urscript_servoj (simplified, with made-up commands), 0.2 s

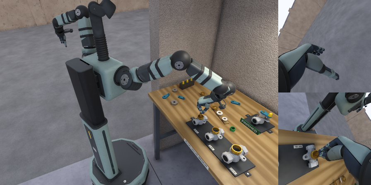R joints -32 133 134 76 -41 -85 -130, 302 -531 109, 0 0 -100, -32 95 0, 0, tips 12 33 104, 19 39 105, 5 40 104, -8 35 52. L joints 167 10 -115 111 -43 -23 -7, 75 628 304, 0 3 -100, -31 -95 -3, 81, tips 13 10 103, 18 -89 104, 3 -89 105, -11 -90 102. Torso joints 701. Base. Camera -441 -881 810, 52 62 -58, 73 -68 -7
right: servoj([-0.5529, 2.3225, 2.3401, 1.3272, -0.7079, -1.4758, -2.2667])
right: rq_move(255)
right: set_thumb([0.012, 0.033, 0.104])
right: set_index([0.019, 0.039, 0.105])
right: set_middle([0.005, 0.040, 0.104])
right: set_ring([-0.008, 0.035, 0.052])
left: servoj([2.9160, 0.1734, -2.0043, 1.9353, -0.7452, -0.4036, -0.1189])
left: rq_move(0)
left: set_thumb([0.013, 0.010, 0.103])
left: set_index([0.018, -0.089, 0.104])
left: set_middle([0.003, -0.089, 0.105])
left: set_ring([-0.011, -0.090, 0.102])
set_torso([0.701])
set_base([0.000, 0.000, 0.0000])

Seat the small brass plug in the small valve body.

right: servoj([-0.5239, 2.3310, 2.3322, 1.3311, -0.7077, -1.4952, -2.2562])
right: set_thumb([0.012, 0.036, 0.103])
right: set_index([0.020, 0.042, 0.105])
right: set_middle([0.005, 0.042, 0.105])
right: set_ring([-0.008, 0.035, 0.051])
